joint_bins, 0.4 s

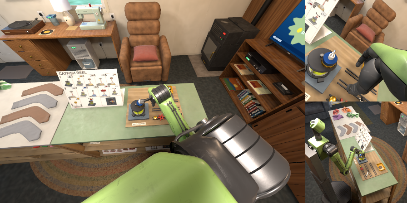R joints 2 13 134 -101 23, 437 -228 213, 1 1 -100, 94 -33 0, 33, tips 15 15 124, 15 82 125, 6 44 74, -10 40 66. Torso joints 816. Base. Head -31 56. Camera 111 -37 759, 48 -29 -83, -51 -86 0

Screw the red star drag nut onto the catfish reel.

76 156 118 179 174 73 128 127 128 128 125 128 128 127 128 128 128 129 128 128 128 128 128 128
